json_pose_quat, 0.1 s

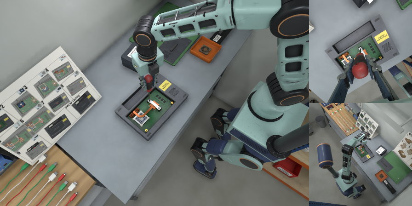R 462 240 184, 0 0 -100, -35 -94 1, 31. Base. Camera 177 574 884, 27 -36 -89, -79 -61 0
{"arm": {"position": [0.462, 0.240, 0.184], "rotation": [0.003, 0.984, -0.179, -0.001], "gripper": 0.031}, "base": [0.000, 0.000, 0.000]}

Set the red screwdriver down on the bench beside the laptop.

{"arm": {"position": [0.462, 0.240, 0.188], "rotation": [0.003, 0.984, -0.178, -0.001], "gripper": 0.000}}
